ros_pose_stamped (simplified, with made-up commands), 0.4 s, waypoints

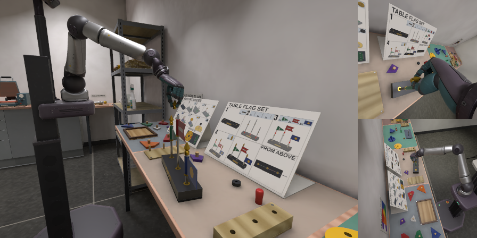R 395 -556 267, -7 -5 -100, 56 -83 0, 3, tips 16 33 124, 17 57 125, 7 45 63, -10 42 56, -22 42 51. Base. Camera -46 -1203 353, 57 80 -19, 81 -58 0
pose: {position: {x: 0.3949, y: -0.5556, z: 0.2671}, orientation: {x: 0.956, y: 0.290, z: -0.042, w: 0.011}}
gripper: {position: 0.0029}
thumb: {thumb_x: 0.0163, thumb_y: 0.0329, thumb_z: 0.1238}
index: {index_x: 0.0166, index_y: 0.0565, index_z: 0.1252}
middle: {middle_x: 0.0066, middle_y: 0.0452, middle_z: 0.0627}
ring: {ring_x: -0.0100, ring_y: 0.0424, ring_z: 0.0562}
little: {little_x: -0.0219, little_y: 0.0418, little_z: 0.0511}
base: {forward: 0.0000, left: 0.0000, turn_left: 0.000}

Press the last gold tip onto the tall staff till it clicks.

pose: {position: {x: 0.3432, y: -0.6603, z: 0.2935}, orientation: {x: 0.967, y: 0.252, z: -0.041, w: 0.012}}
gripper: {position: 0.0000}
thumb: {thumb_x: 0.0178, thumb_y: 0.0472, thumb_z: 0.1188}
index: {index_x: 0.0188, index_y: 0.0417, index_z: 0.1194}
middle: {middle_x: 0.0066, middle_y: 0.0452, middle_z: 0.0626}
ring: {ring_x: -0.0105, ring_y: 0.0419, ring_z: 0.0567}
little: {little_x: -0.0215, little_y: 0.0419, little_z: 0.0512}
base: {forward: 0.0000, left: -0.0001, turn_left: 0.000}
